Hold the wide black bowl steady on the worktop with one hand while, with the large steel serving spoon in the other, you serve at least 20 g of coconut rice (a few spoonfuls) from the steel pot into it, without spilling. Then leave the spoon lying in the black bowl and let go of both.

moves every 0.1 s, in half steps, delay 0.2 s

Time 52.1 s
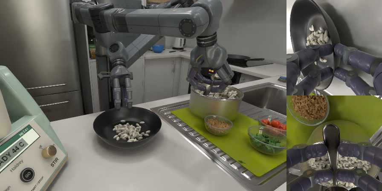C523 R559552399531593522424510565014t522482655i522515655m478511656r478488657e453494447 L480573399516567427485574565000t522507674i522489675m478490675r478508675e549475497

R420504461508502494500
R412506456510500497500
R411502458509500499500
R411502458507500498500
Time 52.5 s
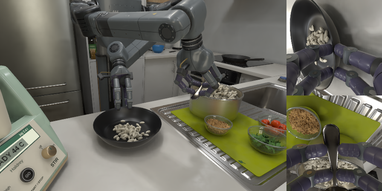C523 R547553392534590526425509566014t522482655i522515655m478511656r478488657e442498442 L480573399516567427485574565000t522507674i522489675m478490675r478508675e549475497

R410502455506500500500
R408502455506500502500
R408502455
R410504455501502503500
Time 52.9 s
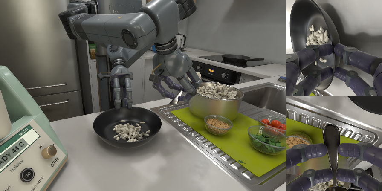C523 R524554381535589531426506567014t522482655i522515655m478511656r478488657e427499437 L480573399516567427485574565000t522507674i522489675m478490675r478508675e549475497

R412506456501502504500
R412508456500500506500
R412510456497500508500
R412512456497500509500
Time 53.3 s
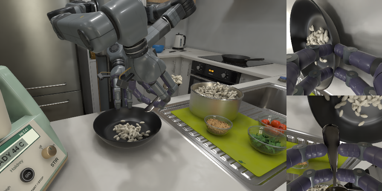C523 R507555373534589531426504567014t522482655i522515655m478511656r478488657e420499436 L480573399516567427485574565000t522507674i522489675m478490675r478508675e549475497

R412514456497502509500
R414514457494502511500
R414516457489500513500
R425510461483500517500
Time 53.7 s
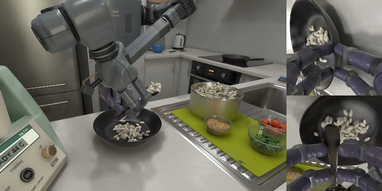C523 R485558362528592528427501568014t522482655i522515655m478511656r478488657e414497435 L480573399516567427485574565000t522507674i522489675m478490675r478508675e549475497

R437502467480500520500
R459492477477500524500
R478484484474500527500
R491478488472500526500t500503499i500498499
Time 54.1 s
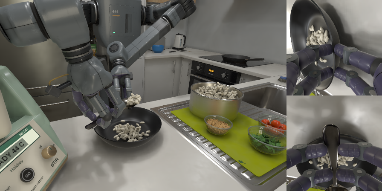C523 R469560353515598516426500568014t522482655i522515655m478511656r478488657e405494435 L480573399517567427485574565000t522507674i522489675m478490675r478508675e549475497

R494478492472500524500
R499478496472500524500
R501478498474500527500
R506478502474500527500
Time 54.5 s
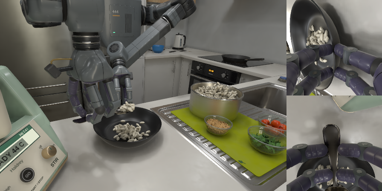C523 R466555350496600494427501568014t522482655i522515655m478511656r478488656e400489435 L480573399516567427485574565000t522507674i522489675m478490675r478508675e549475497

R507478505474500525500
R510478508474500525500
R511478510474500525500
R514478514472500524500
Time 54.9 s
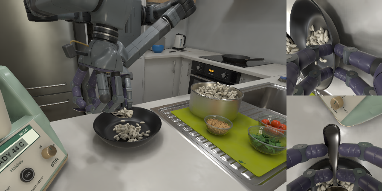C523 R466551350477594474427500568014t522482655i522515655m478511656r478488656e400485435 L480573399516567427485574565000t522507674i522489675m478490675r478508675e549475497

R517480517472500526500
R519482519474500527500
R520482520474500527500
R520484520474500525500
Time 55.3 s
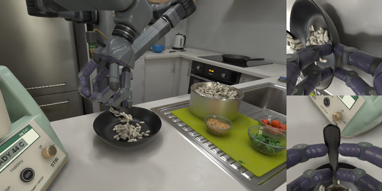C523 R468546352460580455426501568014t522482655i522515655m478511656r478488656e404481434 L480573399517567427485574565000t522507674i522489675m478490675r478508675e549475497

R522488523474500525500
R522490523474502527500
R523492525474502527500e556486505
R525494526472500526500e562472509
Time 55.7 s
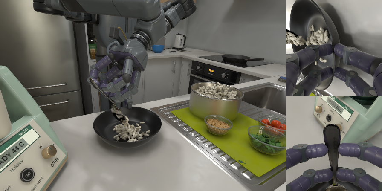C523 R472542356447561441426501567014t522482655i522515655m478511656r478488656e413479435 L480573399517567427485574565000t522507674i522489675m478490675r478508675e549475497

R525494526472500526500e574470513
R524496528474500525500e581476516
R524498528474500525500e574490518
R524500528474502525500e570510518
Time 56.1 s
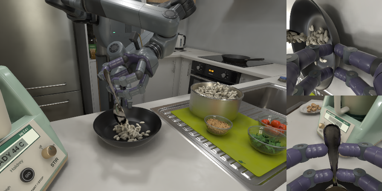C523 R477539361437535430426501567014t522482655i522515655m478511656r478488656e428473437 L480573399516567427485574565000t522507674i522489675m478490675r478508675e549475497

R525504526475502523500
R520504520481500519500
R514502515486500514500
R506502508493500508500
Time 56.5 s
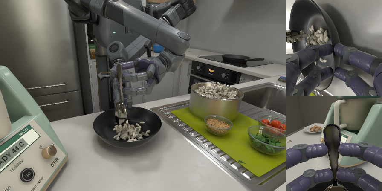C523 R482539367433510426426501567014t522482655i522515656m478511656r478488656e441476441 L480573399516567427485574565000t522507674i522489675m478490675r478508675e549475497

hold
hold
R498500499500500500500
R500500500
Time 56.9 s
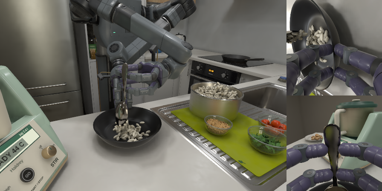C523 R484539369433503426426500567014t522482655i522515656m478512656r478488656e443477442 L480573399516567427485574565000t522507674i522489675m478490675r478508675e549475497

hold
hold
R497500497503500497500
R492498493510500491500 Lt499481490i501537477m501535479r501469483
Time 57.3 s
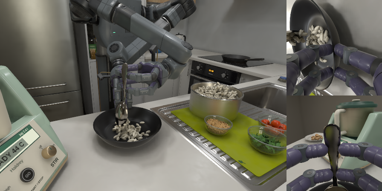C523 R484539369433503426426501567014t522482655i522515656m478512656r478488656e443478442 L480573399516567427485574565000t522507674i522489675m478490675r478508675e549475497

R487496489516500484500 Li501537477m501535479r501469483
R483496488522500480500 Li501537477m501535479r501469483
R479500486525500477500 Li501537477m501535479r501469483
R480500484526500475500 Li501537477m501535479r501469483
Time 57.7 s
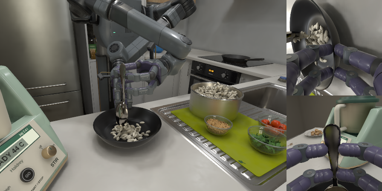C523 R482539367434515427426500567014t522482655i522515656m478512656r478488656e436474440 L480573399516567427485574565000t522507674i522489675m478490675r478508675e549475497

R482502485528500476500 Li501537477m501535479r501469483
R484504486528500476500 Li501537477m501535479r501469483
R484508486526500473500 Li501537477m501535479r501469483
R485510488526500473500 Li501537477m501535479r501469483
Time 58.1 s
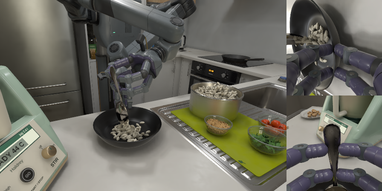C523 R478540364439541433426500567014t522482655i522515656m478512656r478488656e423471437 L480573399516567427485574565000t522507674i522489675m478490675r478508675e549475497

R485512488528500476500
R487514489528500476500
R487518489526500475500
R489520490526500475500
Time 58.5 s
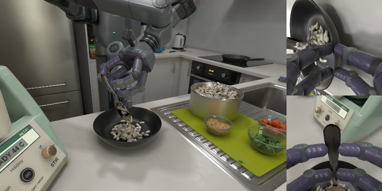C523 R475543362448564443426500567014t522482655i522515656m478512656r478488656e412472435 L480573399516567427485574565000t522507674i522489675m478490675r478508675e549475497

R490522492528500476500
R492522493526500475500
R493524495526500475500
R492528497528500474500
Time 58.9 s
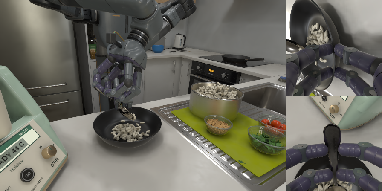C523 R473549360462583459426500568014t522482655i522516656m478512656r478488656e404476435 L480573399516567427485574565000t522507674i522489675m478490675r478508675e549475497

R495532496526500473500
R496538499526500475500
R500544500522500480500
R502546501516500484500
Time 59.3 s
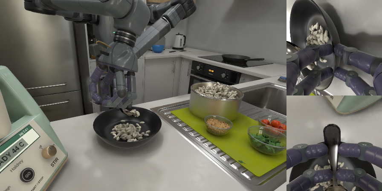C523 R473556360479595477427500568014t522482655i522516656m478512656r478488656e399482435 L480573399516567427485574565000t522507674i522489675m478490675r478508675e549475497

R503544503513500488500
R501540503510500489500t500502500i500496498
R501532503508500490500
R501526503507500492500
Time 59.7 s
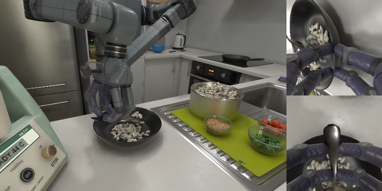C523 R473566361489599489427500568014t522482655i522516656m478512656r478488656e399488435 L480573399516567427485574565000t522507674i522489675m478490675r478508675e549475497

R502520501506500494500
R502512501
R500506500501500498500
hold
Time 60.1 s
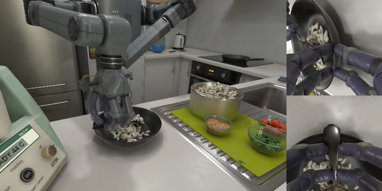C523 R474571362494600494427500568014t522482656i522515656m478511656r478488656e399491435 L480573399516567427485574565000t522507674i522489675m478490675r478508675e549475497

hold
hold
Rt500501500i500498499m500497499r500504497 Lt500488495i501524488m501522489r501481491
Rt500501500i500499500m500499500r500501500 Lt500498500i500504499m500504499r500496499
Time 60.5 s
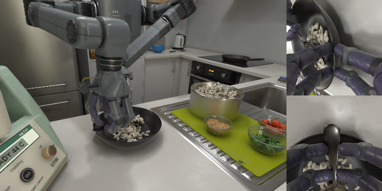C523 R474572362495600494427500568014t522482656i522515656m478511656r478488656e398491435 L480573399516567427485574565000t522507674i522489675m478490675r478508675e549475497

Rt500499500i500501500m500501500r500499500 Lt500501500i500499500m500499500r500501500
Rt500497500i500503500m500503500r500497500 Lt500502500i500498500m500498500r500502500
Rt500495500i500504500m500504500r500496500 Lt500504499i500498499m500498499r500504499
Rt500494500i500507500m500509500r500491500 Lt500507500i500495499m500495499r500508500
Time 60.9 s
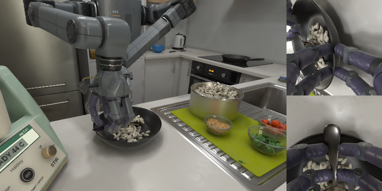C523 R474571362495600494427501568015t522482656i522516656m478512657r478488657e398491435 L480573400516567427485575565003t522508675i522487676m478488676r478509676e549475497

Rt500494500i500507500m500512499r500489499 Lt500516500i500485499m500485499r500517500
Rt500497500 Lt500517501i500484500m500483500r500517501
Lt500513501i500489501m500488501
Rm500502500r500498500
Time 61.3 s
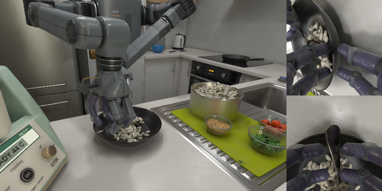C523 R474572361495600494427500568029t522475656i522523656m478522656r478478656e398491435 L480574399517567427485575565023t522520675i522478675m478479675r478521675e549476497

Ri500501500
hold
hold
hold
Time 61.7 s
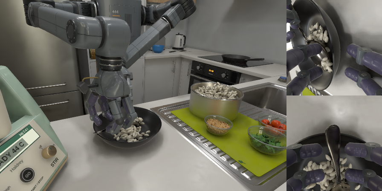C523 R474571361495600494427500568031t522474656i522525656m478525656r478475656e398491435 L480574399517566427485575565040t522529676i522470676m478470676r478529676e549476497

hold
hold
hold
hold
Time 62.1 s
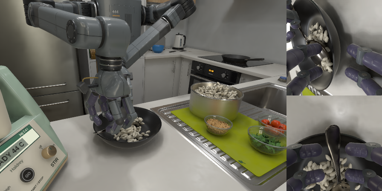C523 R474571361495600494427500568032t522474656i522525656m478525656r478475656e398491435 L480574399517566427485575565040t522530676i522470676m478470676r478529676e549476497

R502496501 L499496502
R501490503 L499492508
R501480503 L497484514
R501466503 L496472524
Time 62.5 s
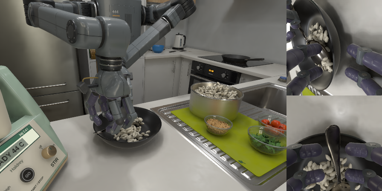C523 R474571362495600494427500568032t522474656i522525656m478525656r478475656e398490435 L480573400517566427485575565040t522530676i522470676m478470676r478529676e549475498

R503456503 L494464530
R502450505 L492462533e509470510
R498446506 L492464542e507466511
R492434506 L487464555e511470512
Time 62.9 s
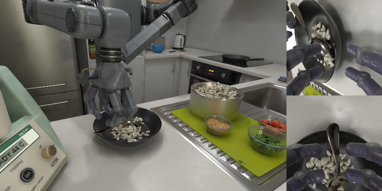C523 R474563362495600494427501568032t522474656i522525656m478525656r478475656e397487435 L479567405516566427485575565040t522530676i522470676m478470676r478529676e551470500

R487424508 L484466569e512476513
R484416509 L481466576e511476512
R483418511 L485472571e509478512
R484418509 L488480553
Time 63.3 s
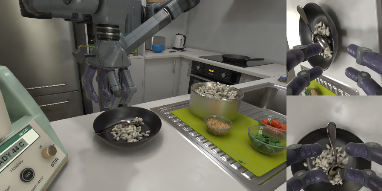C523 R472548363495600493427501568032t522474656i522525656m478525656r478475656e393481435 L476559418516566427485575565040t522530676i522470676m478470676r478529676e554464503

R487428508 L491488531
R490448505 L498496512
R493470502
hold
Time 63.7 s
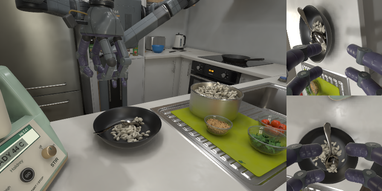C523 R469531365495600493427501568032t522474656i522525656m478525656r478475656e390476436 L474555428516566427485575565040t522530676i522470676m478470676r478529676e555462504

L500500500
hold
hold
hold
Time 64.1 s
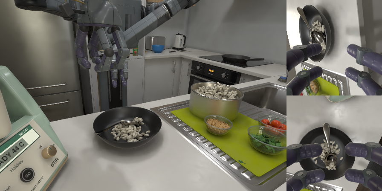C523 R468529366495600494427501568032t522474656i522525656m478525656r478475656e390475437 L474555428517566427485575565040t522530676i522470676m478470676r478529676e555462504

hold
hold
hold
hold
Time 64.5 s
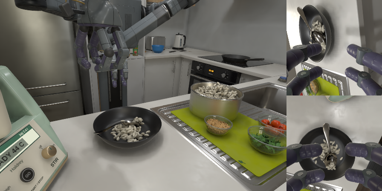C523 R468529366495600494427500568032t522474656i522525656m478525656r478475656e390475437 L474555428517566427485575565040t522530676i522470676m478470676r478529676e555462504

hold
hold
hold
hold
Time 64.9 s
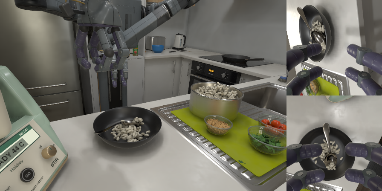C523 R468529366495600494427500568032t522474656i522525656m478525656r478475656e390475437 L474555428517566427485575565040t522530676i522470676m478470676r478529676e555462504

hold
hold
hold
hold
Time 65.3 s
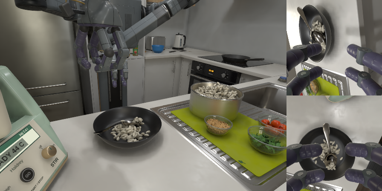C523 R468529366495600494427500568032t522474656i522525656m478525656r478475656e390475437 L474555428517566427485575565040t522530676i522470676m478470676r478529676e555462504

hold
hold
hold
hold
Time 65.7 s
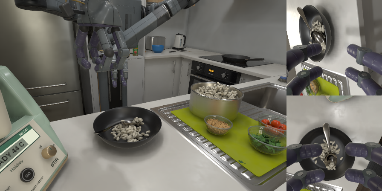C523 R468529366495600494427500568032t522474656i522525656m478525656r478475656e390475437 L474555428517566427485575565040t522530676i522470676m478470676r478529676e555462504

done
